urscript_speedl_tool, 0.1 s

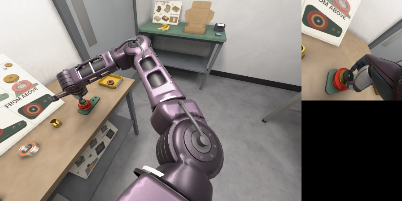R -350 415 373, 0 100 -1, -61 1 80, 12, tips 8 22 104, 13 56 106, 5 38 53, -8 35 48, -18 35 43. Base. Camera 476, 0 74 67, 100 0 0

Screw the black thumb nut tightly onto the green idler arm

speedl(in_tool([-0.004, 0.005, 0.002, -0.04, 0.05, 0.12]), a=5)
rq_move(255)
set_thumb([0.016, 0.009, -0.002])
set_index([0.000, 0.000, 0.000])
set_middle([0.000, 0.000, 0.000])
set_ring([0.000, 0.000, 0.000])
set_little([0.000, 0.000, 0.000])
set_base([0.000, 0.000, 0.00])
